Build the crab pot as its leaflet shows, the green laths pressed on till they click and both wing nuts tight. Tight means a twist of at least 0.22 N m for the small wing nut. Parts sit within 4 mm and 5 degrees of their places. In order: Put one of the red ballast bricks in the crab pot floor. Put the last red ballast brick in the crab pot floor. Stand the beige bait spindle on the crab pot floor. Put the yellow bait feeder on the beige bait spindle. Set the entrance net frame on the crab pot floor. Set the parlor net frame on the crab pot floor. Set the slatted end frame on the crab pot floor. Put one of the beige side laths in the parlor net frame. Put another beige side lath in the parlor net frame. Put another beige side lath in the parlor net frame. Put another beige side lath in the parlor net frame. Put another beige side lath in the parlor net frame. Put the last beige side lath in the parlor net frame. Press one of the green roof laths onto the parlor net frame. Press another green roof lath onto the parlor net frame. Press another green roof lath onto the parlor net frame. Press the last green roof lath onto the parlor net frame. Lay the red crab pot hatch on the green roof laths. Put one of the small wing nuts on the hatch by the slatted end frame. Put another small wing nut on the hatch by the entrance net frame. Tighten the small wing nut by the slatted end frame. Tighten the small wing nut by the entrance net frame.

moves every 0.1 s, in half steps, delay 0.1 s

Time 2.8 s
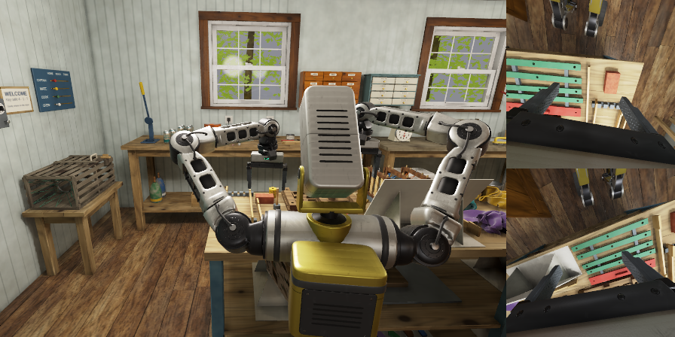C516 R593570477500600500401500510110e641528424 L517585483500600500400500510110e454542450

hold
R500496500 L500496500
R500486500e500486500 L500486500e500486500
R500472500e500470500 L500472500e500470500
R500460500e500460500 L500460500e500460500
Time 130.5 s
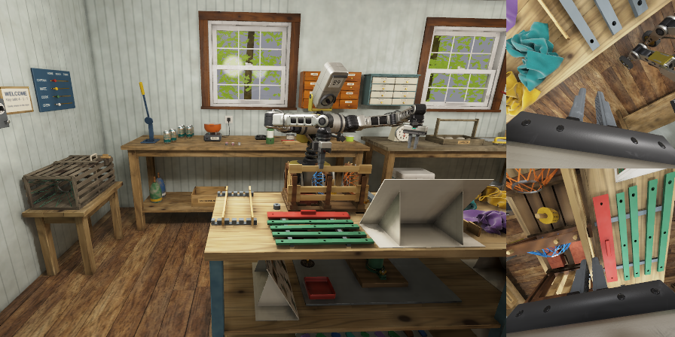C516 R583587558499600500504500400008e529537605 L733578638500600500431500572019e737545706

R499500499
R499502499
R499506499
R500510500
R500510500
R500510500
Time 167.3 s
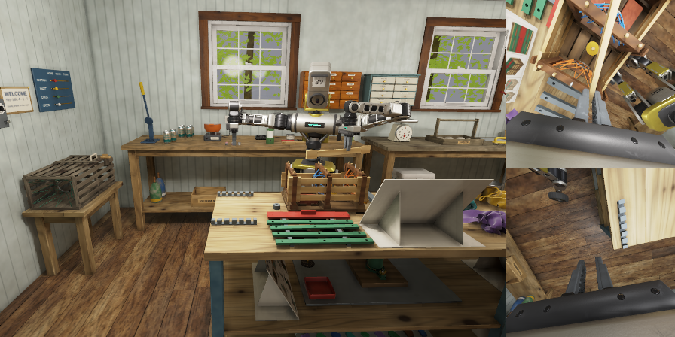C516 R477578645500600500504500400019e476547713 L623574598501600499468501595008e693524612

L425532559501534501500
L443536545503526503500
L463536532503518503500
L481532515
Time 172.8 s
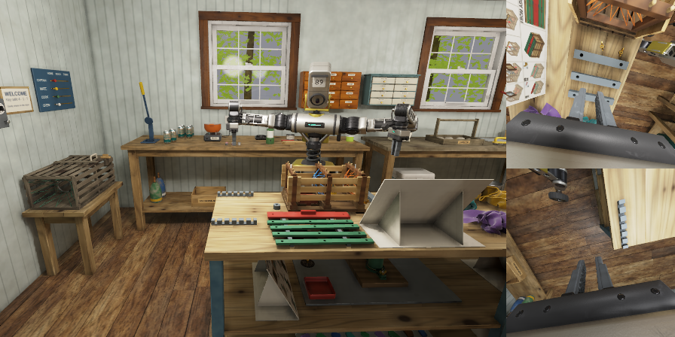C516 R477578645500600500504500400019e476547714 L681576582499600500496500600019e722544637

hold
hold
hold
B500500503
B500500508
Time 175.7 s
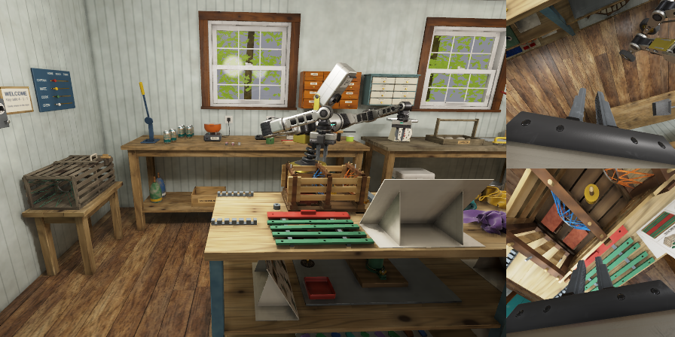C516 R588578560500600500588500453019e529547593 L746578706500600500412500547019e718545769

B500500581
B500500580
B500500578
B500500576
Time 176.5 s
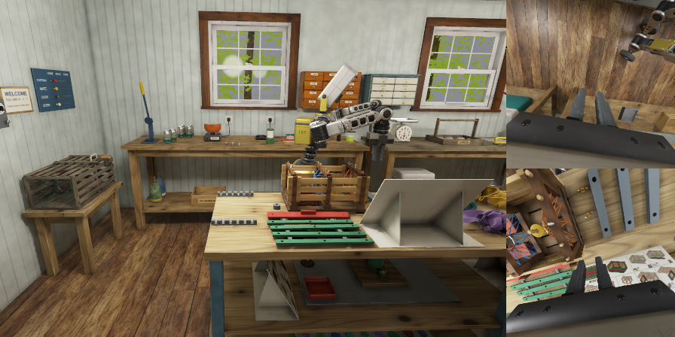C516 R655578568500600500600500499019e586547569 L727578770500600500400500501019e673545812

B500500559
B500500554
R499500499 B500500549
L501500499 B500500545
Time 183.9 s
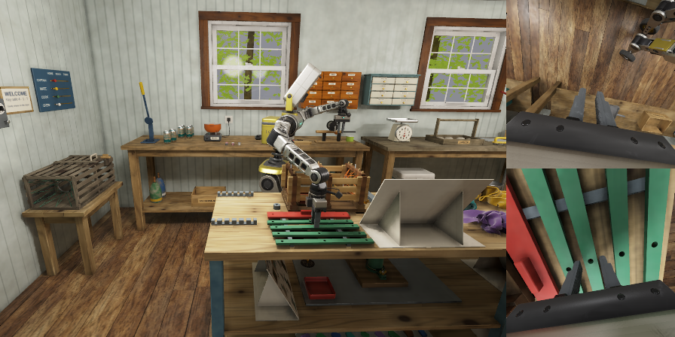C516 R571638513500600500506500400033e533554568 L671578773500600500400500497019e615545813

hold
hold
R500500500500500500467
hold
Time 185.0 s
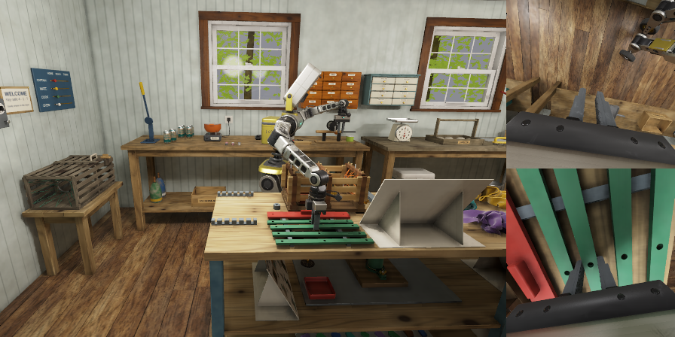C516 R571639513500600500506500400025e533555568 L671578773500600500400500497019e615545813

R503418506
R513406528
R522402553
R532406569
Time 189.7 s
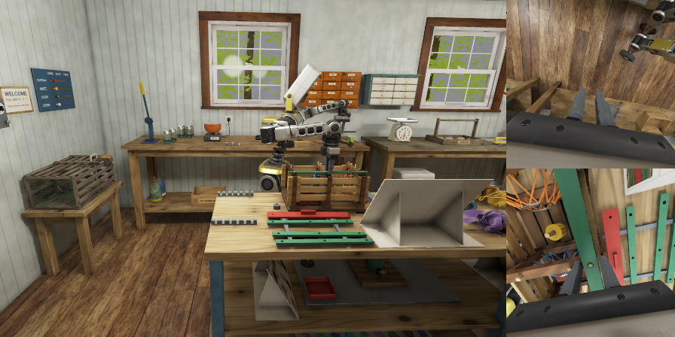C516 R595594563500600500504500400032e524550570 L671578773500600500400500497019e615545813

R479464467
R457474437
R442502415
R436532404500500500514
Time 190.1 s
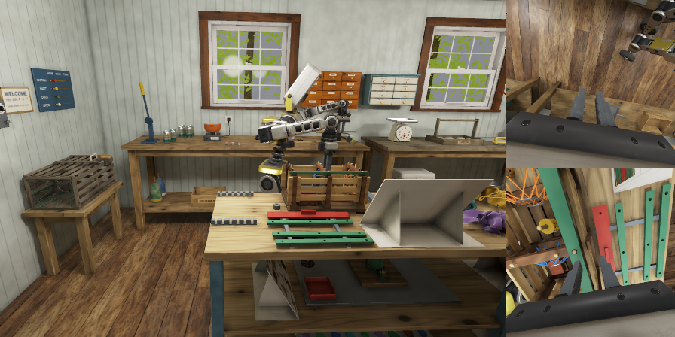C516 R588587554500600501504501400032e522550571 L671578773500600500400500497019e615545813

R436556404
R440572411
R447588422e489504503
R454598434e497506500
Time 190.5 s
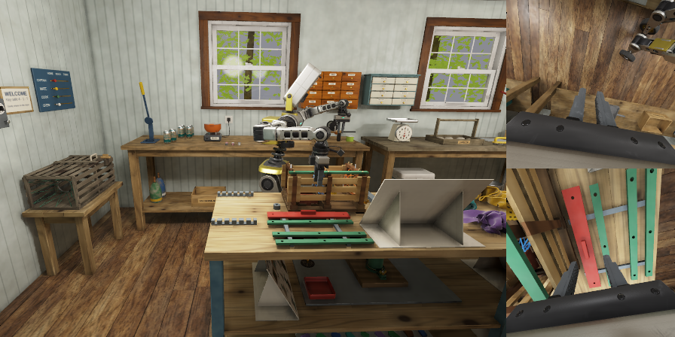C516 R574600534500600501504501400046e515549574 L671578773500600500400500497019e615545813

R469598453497498500500e506504497
R484590472
R494568489
R499544499
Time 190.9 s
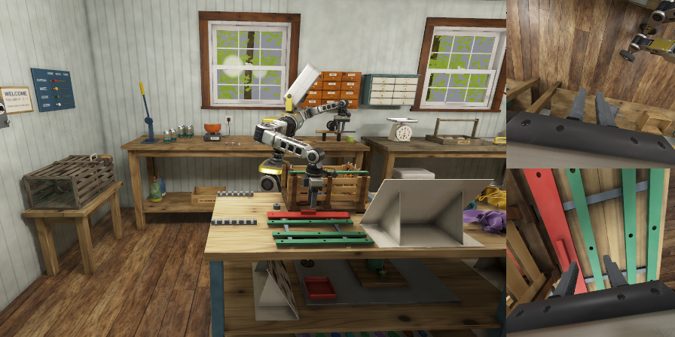C516 R568622525500600500505500400046e517550573 L671578773500600500400500497019e615545813

R500522500
hold
hold
hold
R500516500500502500494
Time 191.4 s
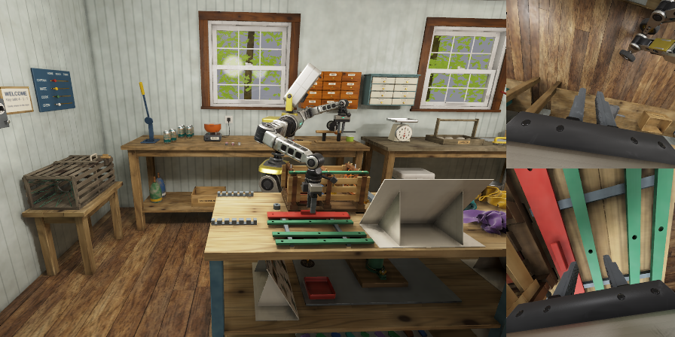C516 R568625525500600500505500400046e518550573 L671578773500600500400500497019e615545813

R501536501
R503552500
R501558499
R500548500
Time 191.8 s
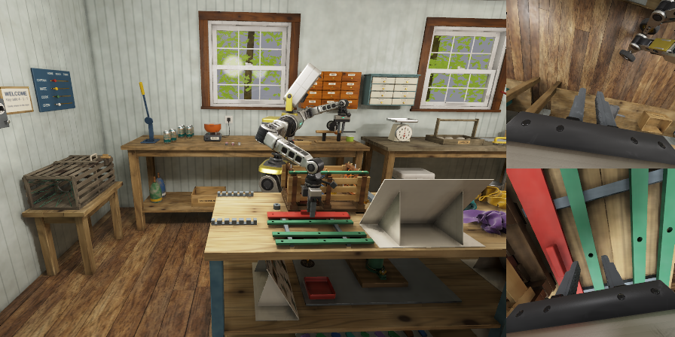C516 R568631525500600500504500400040e520551572 L671578773500600500400500497019e615545813

R500534500
R500516500
hold
hold
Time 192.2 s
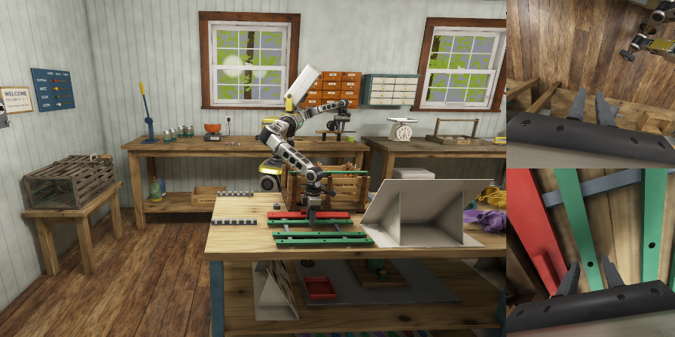C516 R569639525500600500504500400040e523552570 L671578773500600500400500497019e615545813

R500500500500500500460
hold
hold
hold
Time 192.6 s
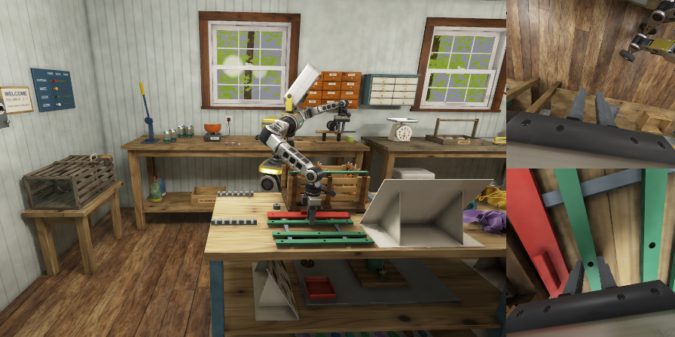C516 R568639525500600500504500400025e523552570 L671578773500600500400500497019e615545813

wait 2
R500484500
R500462500
R500432503
R503410506
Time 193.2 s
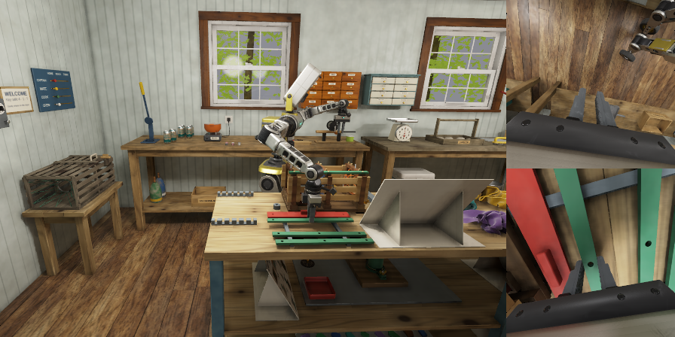C516 R568634525500600500504500400025e520550572 L671578773500600500400500497019e615545813

R509394517e468496512
R517386532e472500513
R527388551e481502509
R536398568
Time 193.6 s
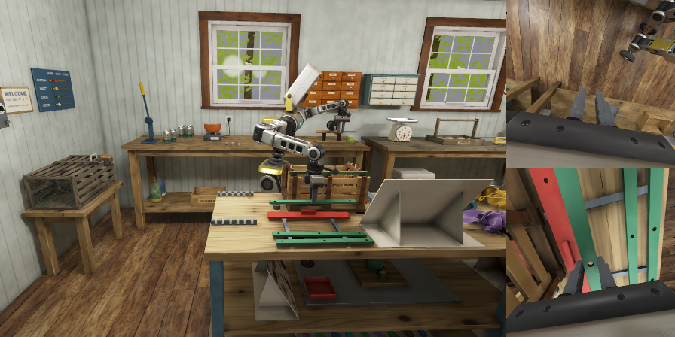C516 R571613529500600500504500400025e515550574 L671578773500600500400500497019e615545813

R544410580
R547422588
R552434598
R555446603
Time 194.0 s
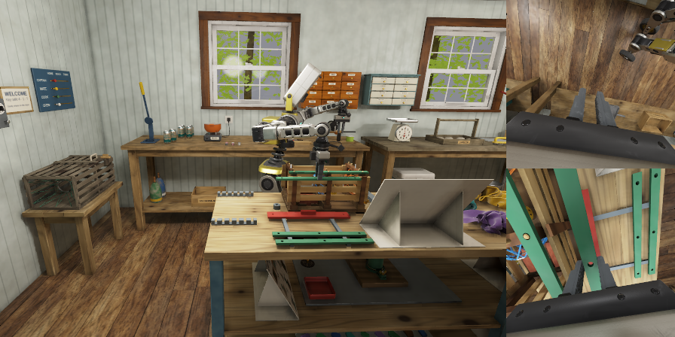C516 R579592545500600499504499400025e514550574 L671578773500600500400500497019e615545813

R556462602
R553480596
R541504574
R525522547
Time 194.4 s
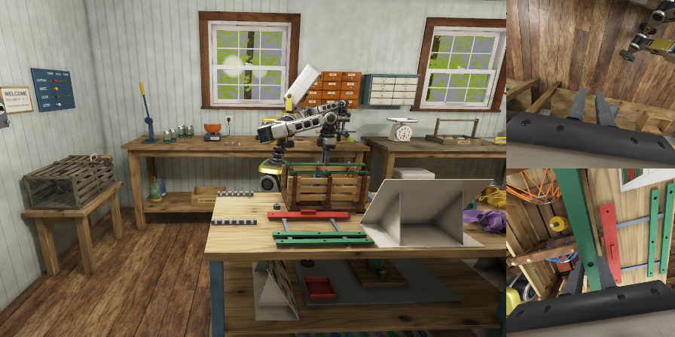C516 R591584567500600499504499400025e522549571 L671578773500600500400500497019e615545813

R511528524
R505524507
R501514501
hold
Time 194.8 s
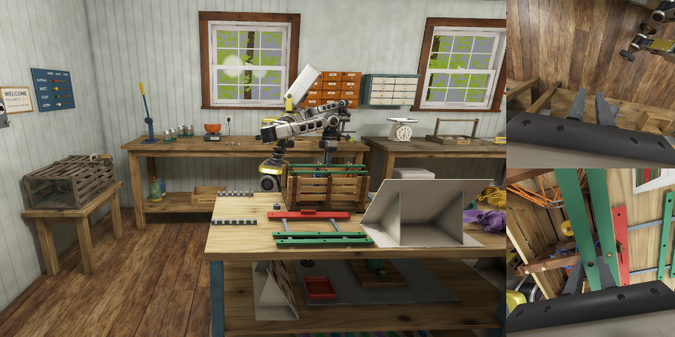C516 R595588573500600500504500400025e524550570 L671578773500600500400500497019e615545813

hold
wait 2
R500502500
R500504500
R500506500
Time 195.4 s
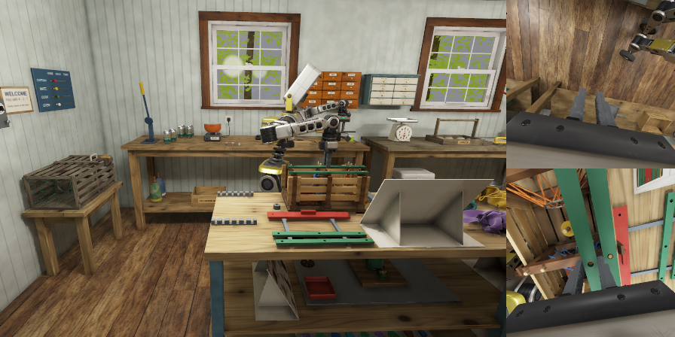C516 R595589573500600500504500400025e524550570 L671578773500600500400500497019e615545813

R500508500
R500508500
R500506500
R500506500
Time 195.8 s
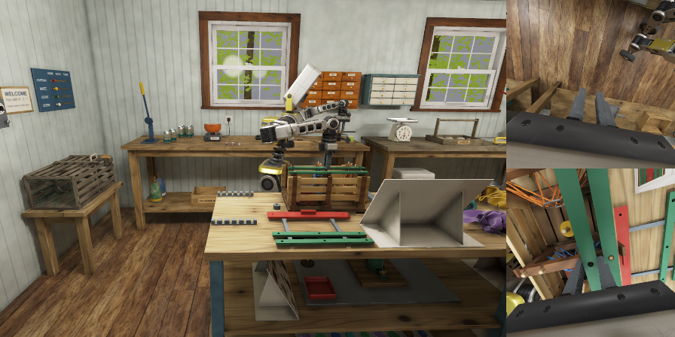C516 R595591573500600500504500400025e524550570 L671578773500600500400500497019e615545813

R500506500500500500510
R500502500500500500507
hold
R500500500
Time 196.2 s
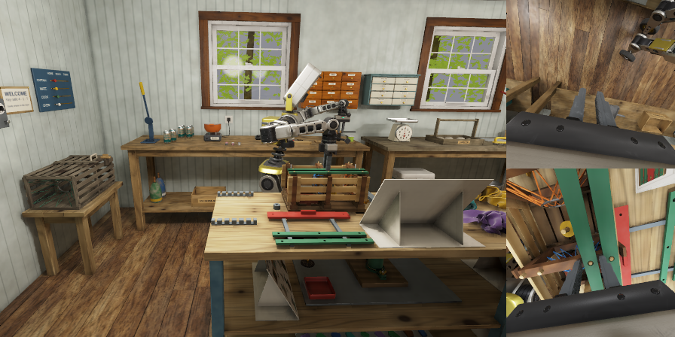C516 R595592573500600500504500400032e524550570 L671578773500600500400500497019e615545813

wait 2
R500496500
R500492500
R500494500
hold
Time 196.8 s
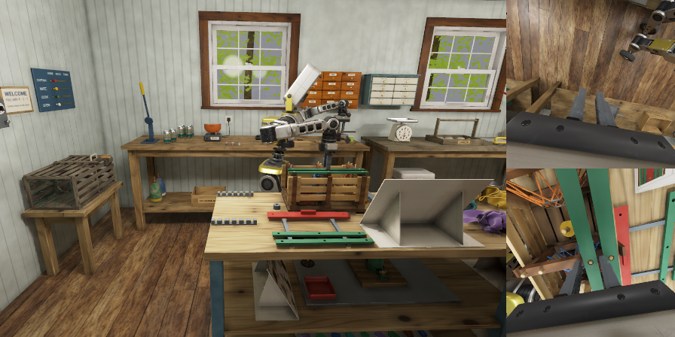C516 R595591573500600500504500400032e524550570 L671578773500600500400500497019e615545813

R500500500500500500480
hold
hold
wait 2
R500506500
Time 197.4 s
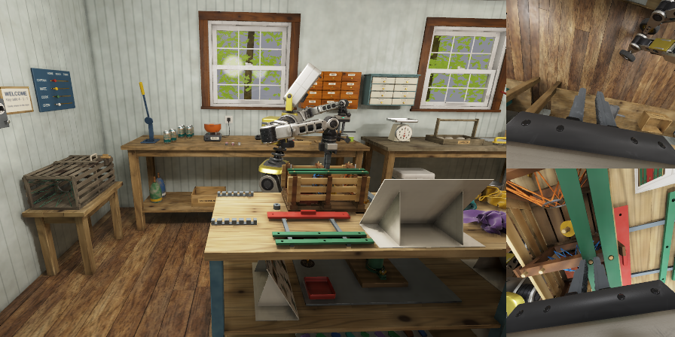C516 R595591573500600500504500400012e524550570 L671578773500600500400500497019e615545813

R500512500
R500514500
R500518500
R500522500
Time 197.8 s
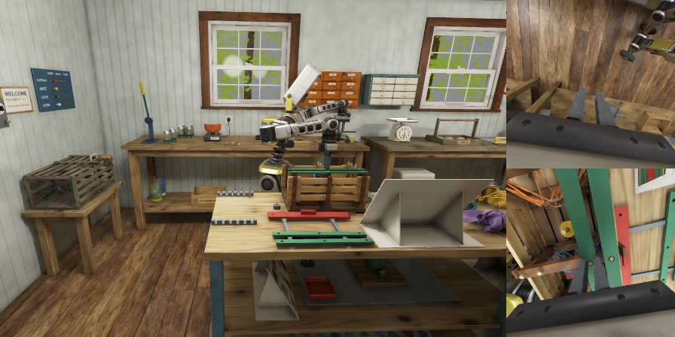C516 R595592573500600500504500400012e523549570 L671578773500600500400500497019e615545813

R500528500
hold
hold
hold
R499508499
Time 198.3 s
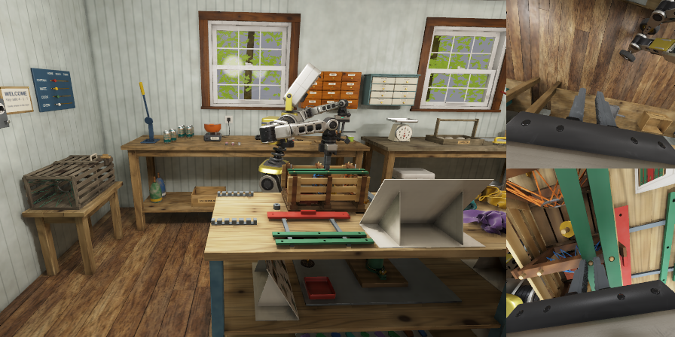C516 R595592573500600500504500400012e523549570 L671579773500600500400500497019e615545813

R497488492
R490466464496500499500
R478452432490500499500
R470478402487500499500
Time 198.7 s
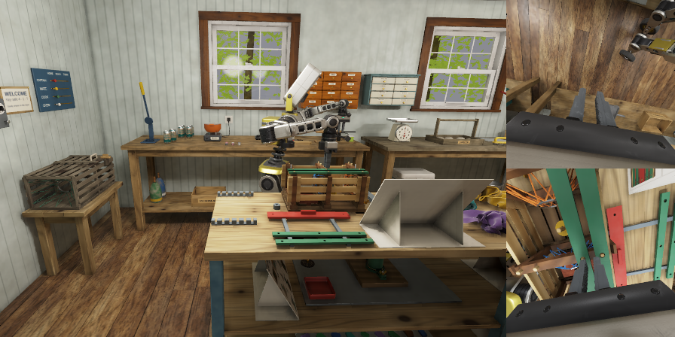C516 R592586565500600497504497400012e522549571 L671578773500600500400500497019e615545813

R464510381484500499534e474504508
R460532375482500500500e472504510
R461544376482500500500e478502507
R464552379482498500500e488500505
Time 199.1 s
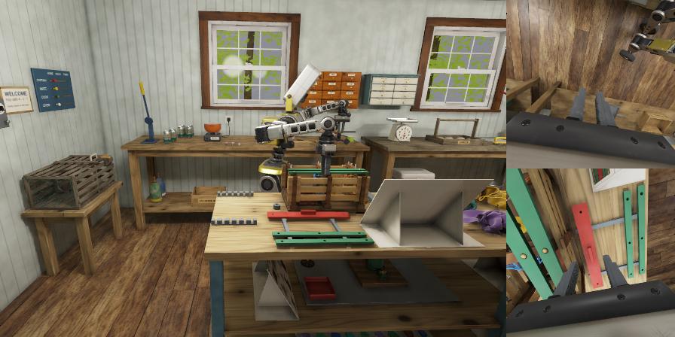C516 R585590542500599486504486401046e518550572 L671578773500600500400500497019e615545813

R464558381483498498500
R463562383483500498500
R464566384483500498500
R467570387483500498500
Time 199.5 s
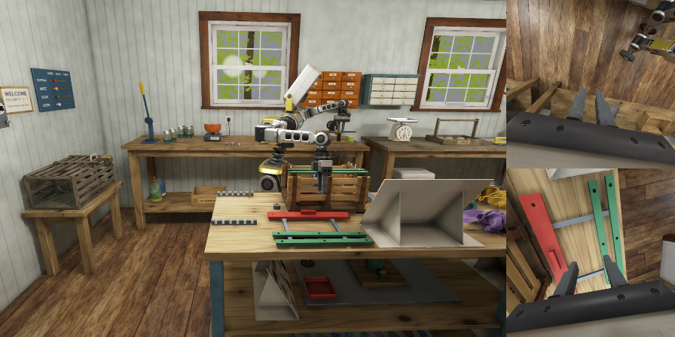C516 R576603516501597475504475403046e517550573 L671578773500600500400500497019e615545813

R471574392484500499500
R474574406484498499500
R478570426487498499500
R488558457493500499500
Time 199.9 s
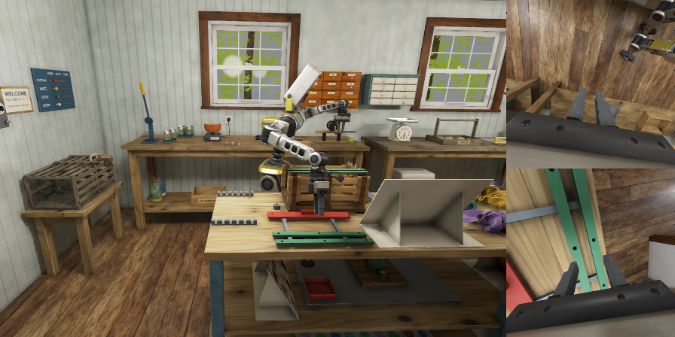C516 R569619494501594465505465406046e525551570 L671578773500600500400500497019e615545813

R496542483496500499500
R501524496
hold
hold
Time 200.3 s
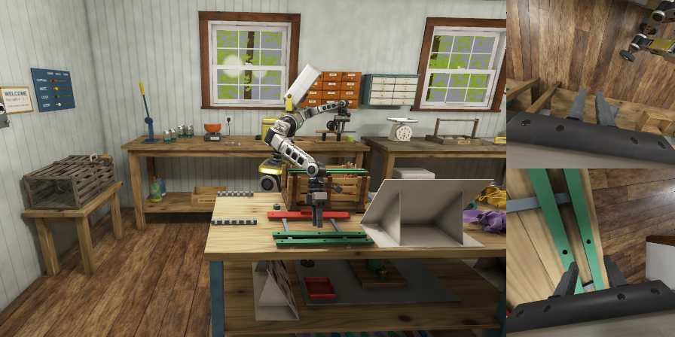C516 R568626490502593463505462407046e530553568 L671578773500600500400500497019e615545813

R501500501
hold
hold
R501516493500500500494
R502534486
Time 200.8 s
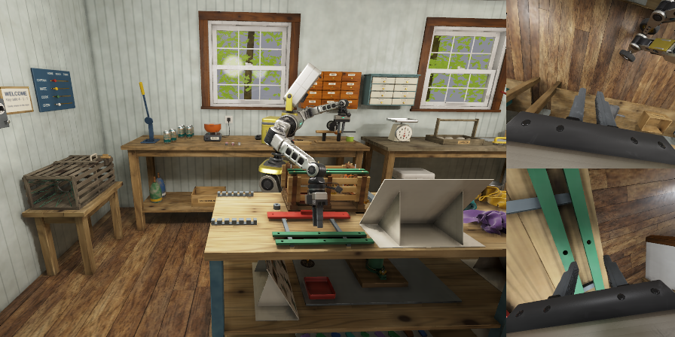C516 R568628490502593463505462407040e531554568 L671578773500600500400500497019e615545813

R503548481
R500554479
R500546482500502500500
R501532487
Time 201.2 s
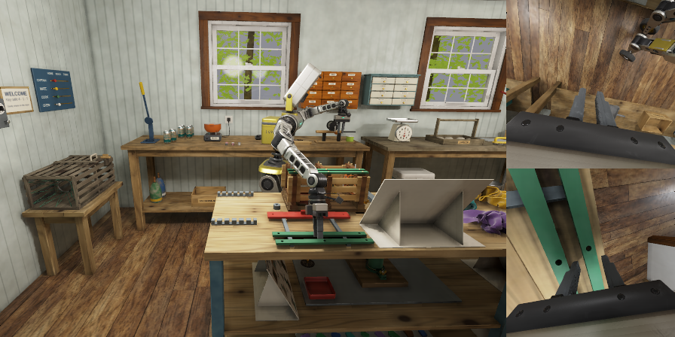C516 R568637486502593463505463407040e538558567 L671578773500600500400500497019e615545813

R501516493
hold
hold
R500500500500500500460
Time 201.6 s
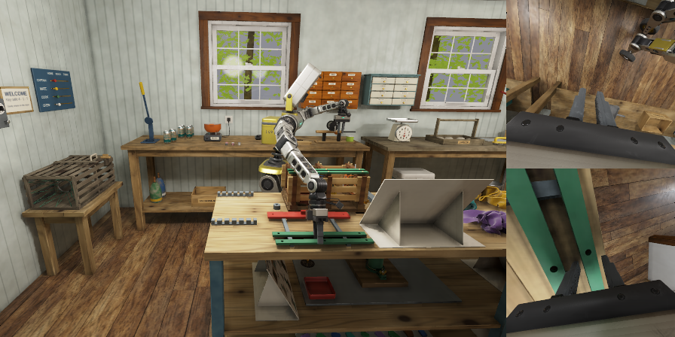C516 R568640485501593463504463407040e544562567 L671578773500600500400500497019e615545813

hold
hold
hold
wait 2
R500480500
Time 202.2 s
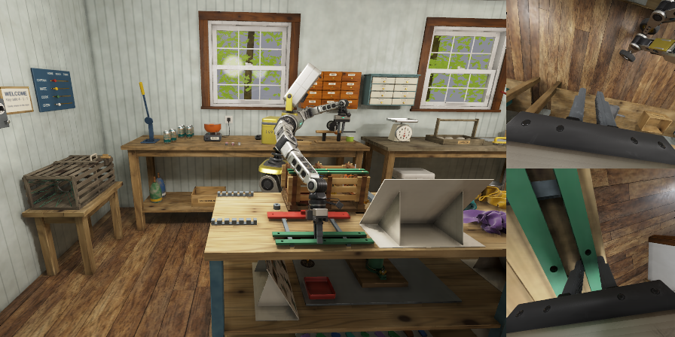C516 R568640484501593463504463407026e544562567 L671578773500600500400500497019e615545813

R500456500
R500426500
R501400501
R500380500
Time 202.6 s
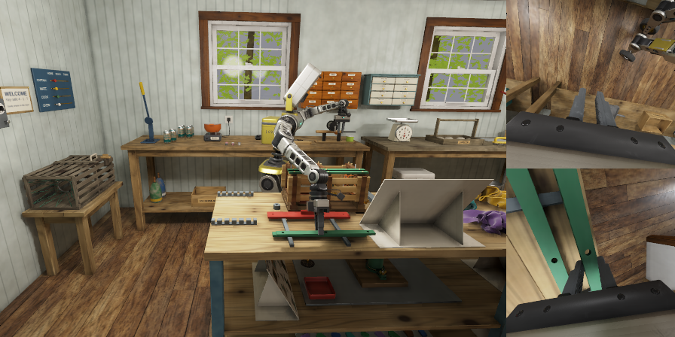C516 R569628484501593463504463407026e539557567 L671578773500600500400500497019e615545813

R499370499
R499366499
R500364500
R501366501
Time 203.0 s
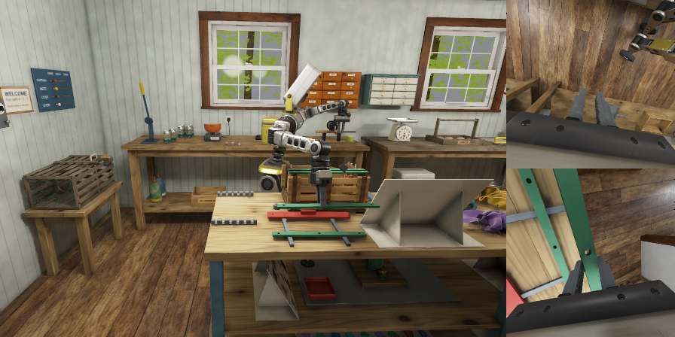C516 R568599484502593463504463407026e532551568 L671578773500600500400500497019e615545813

R503374500
R506396505
R516424518499498501500e518476500
R543452545499494501500
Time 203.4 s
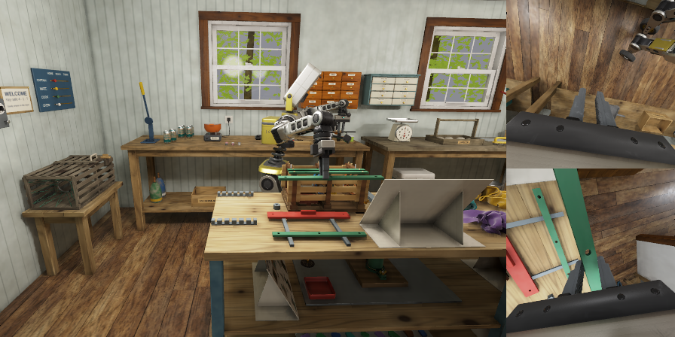C516 R569574486502593463504463407026e538547567 L671578773500600500400500497019e615545813

R570474574500492500500
R584492592501490501500
R590500600503490500500
R591506602501490499500
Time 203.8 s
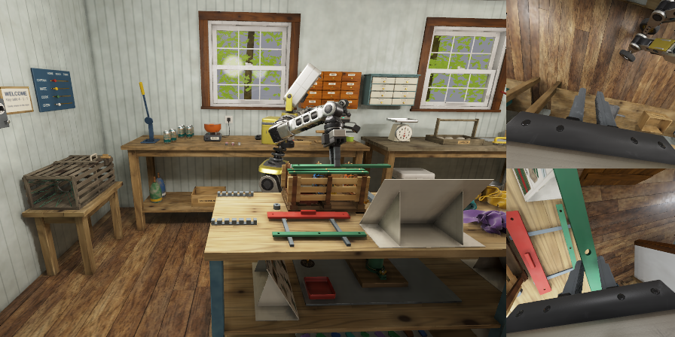C516 R584569502503592462510462408026e535547568 L671578773500600500400500497019e615545813

R593510603501490499500
R593514603503490500500
R593516603503490500500
R594518604503488500500
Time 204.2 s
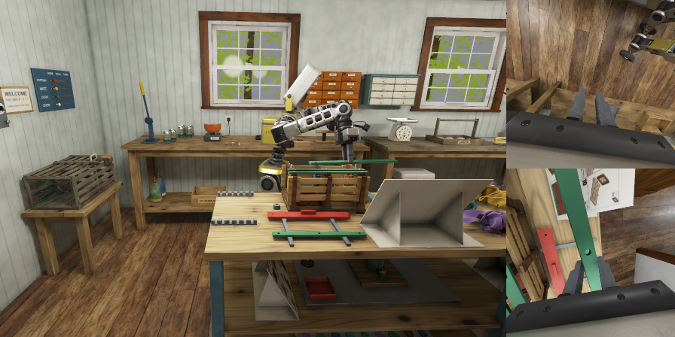C516 R604571524506592462516462409026e537547567 L671578773500600500400500497019e615545813

R593522603501488499500
R590524600501490499500e559492500
R587526598503490500500e570488504
R579530588500492500500
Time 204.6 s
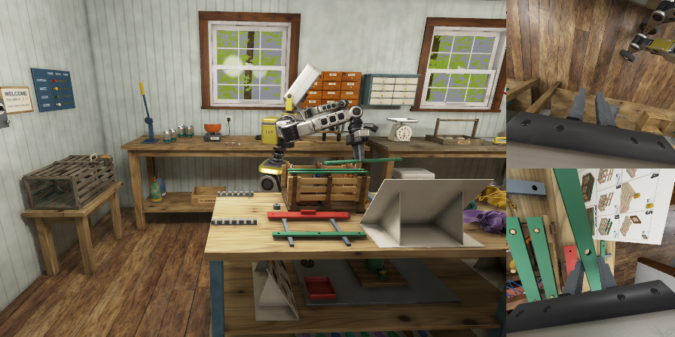C516 R625575546509593463523462410026e549546566 L671578773500600500400500497019e615545813

R566532573500492500500
R545530549
R524526527
R509516511
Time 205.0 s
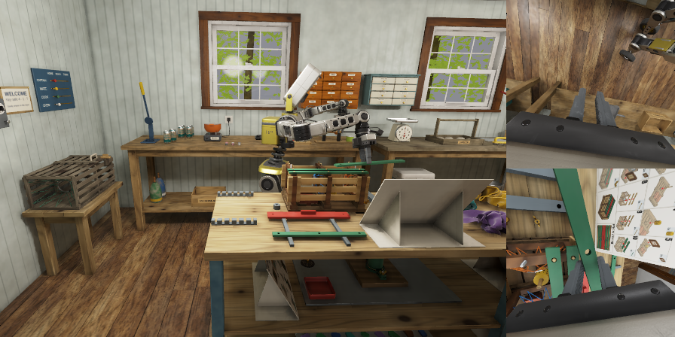C516 R637582560510593464527463411026e562546568 L671578773500600500400500497019e615545813

hold
hold
R500498500500498500500
hold
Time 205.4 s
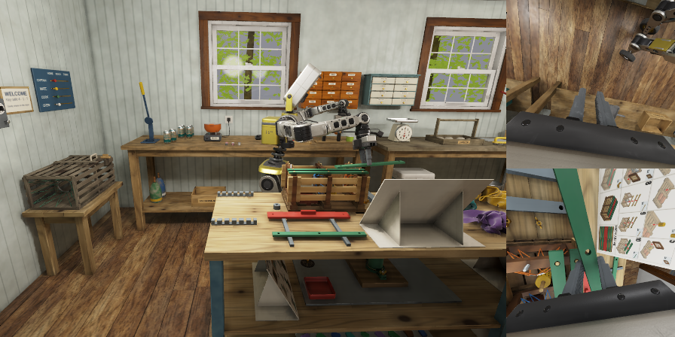C516 R638584561511593464528463411026e563547568 L671578773500600500400500497019e615545813

hold
R500500500
B500500492
B500500479
R499500499 B500500465
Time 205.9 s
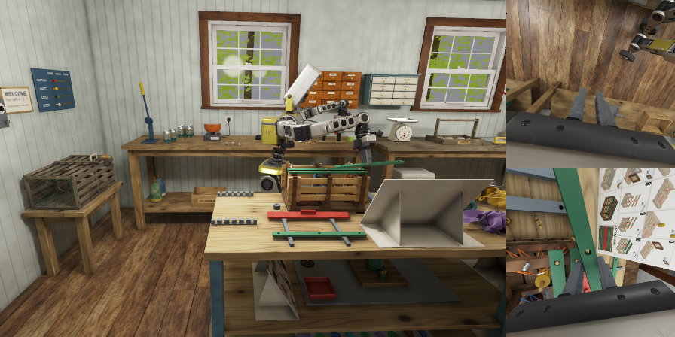C516 R637583560510593464527463411026e562547568 L671578772500600500400500498019e616545812

R497500497 L500500497 B500500452
L500500497 B500500441
R499500499 B500500434
L501500499 B500500430
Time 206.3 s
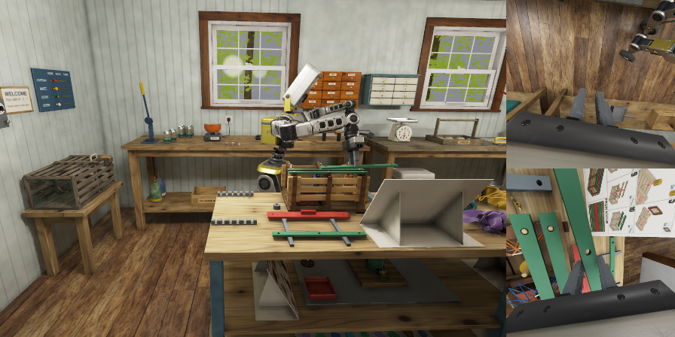C516 R613583548504593463512463408026e536547569 L682578751500600500401500514019e637545798

B500500429
R499500501500502500500 B500500432
B500500438
R500500500500500500500 B500500446
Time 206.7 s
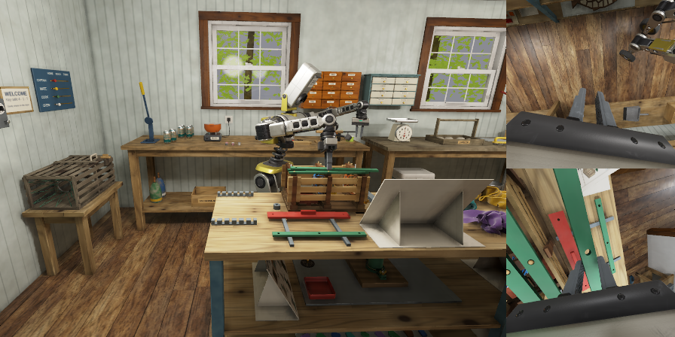C516 R579584539496593463492463408026e509547575 L691578722500600500406500535019e656545778

B500500457
R503498500 B500500470
L500500503 B500500485
R504498501 L499500504
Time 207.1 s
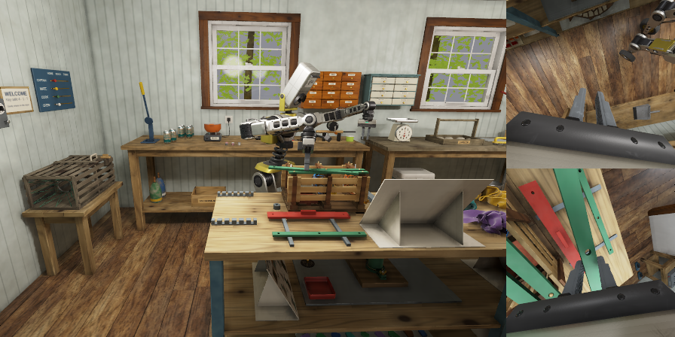C516 R561584536492593464482463409026e499547579 L692578706500600500411500545019e663545768

L500500503
hold
hold
R500498503
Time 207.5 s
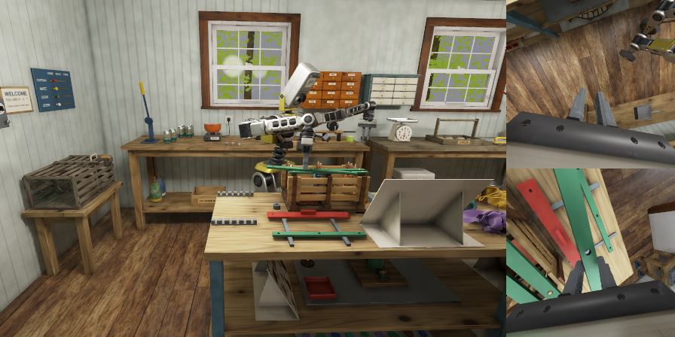C516 R561583536492593464481463409026e499547579 L693578706500600500411500546019e663545768

R505488512
R510476528500498500500
R520474556500494500500
R530478583500490500500
